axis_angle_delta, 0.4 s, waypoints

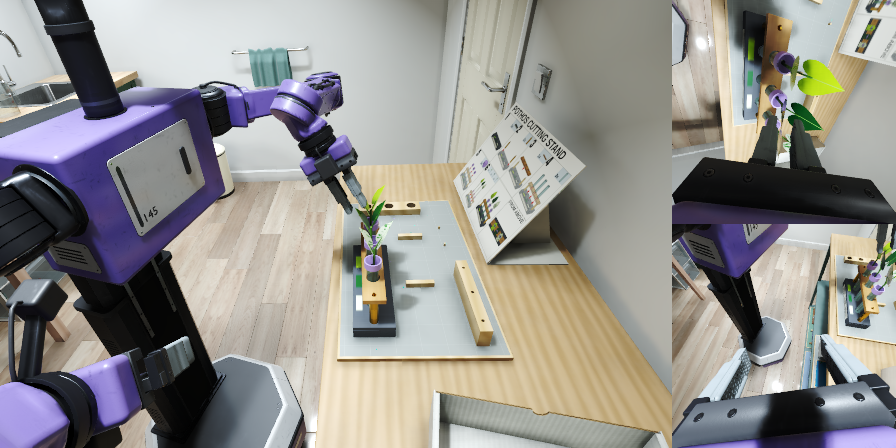R 345 -328 1107, -31 69 -66, 83 54 17, 94. L 463 108 1067, 48 -2 -87, 85 25 46, 20. Base. Camera 642 -479 1449, -29 77 -57, 95 31 -6

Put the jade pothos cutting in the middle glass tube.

right position: 0.0 0.0 0.0
left position: -3.1 0.6 7.7; rotation: -0.07 -0.90 -0.44 0.1; gripper: 5.0
base: 0.0 0.0 0.0
